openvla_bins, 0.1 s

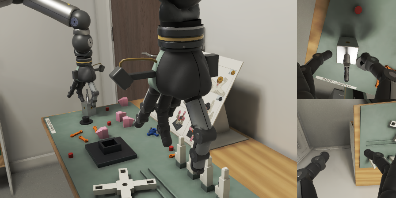R 47 71 471, 3 95 32, -43 -28 86, 68, tips 0 -44 145, 23 100 132, 0 42 147, -23 100 132. L -241 8 1284, 2 94 33, 70 22 -68, 56, tips 0 38 145, 23 -103 129, 0 -36 147, -23 -98 133. Base. Camera 479, -4 -95 -32

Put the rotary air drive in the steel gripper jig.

128 128 128 128 128 128 139 128 128 128 128 128 128 128 128 128 128 128 128 129 131 129 128 128 128 112 128 128 128 128 128 128 128 128 128 128 128 128 128 128 128
